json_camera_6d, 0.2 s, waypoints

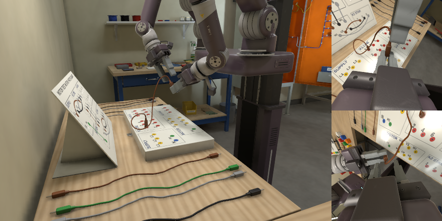R 12 -142 903, 46 88 -11, -60 40 69, 40. L 39 -87 883, -60 40 69, 65 -25 72, 12. Base. Camera 1210, -3 -95 -31
{"right": {"position": [0.012, -0.142, 0.903], "rotation": [-0.655, 0.250, -0.714, -0.604, 0.396, 0.692], "gripper": 0.040}, "left": {"position": [0.039, -0.087, 0.883], "rotation": [-0.460, -0.880, 0.115, 0.653, -0.247, 0.716], "gripper": 0.012}, "base": [0.000, 0.000, 0.000]}

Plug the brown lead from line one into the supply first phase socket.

{"right": {"position": [0.016, -0.124, 0.895], "rotation": [-0.655, 0.249, -0.714, -0.604, 0.395, 0.692], "gripper": 0.040}, "left": {"position": [0.039, -0.086, 0.883], "rotation": [-0.460, -0.881, 0.115, 0.653, -0.248, 0.715], "gripper": 0.000}, "base": [0.000, 0.000, 0.000]}
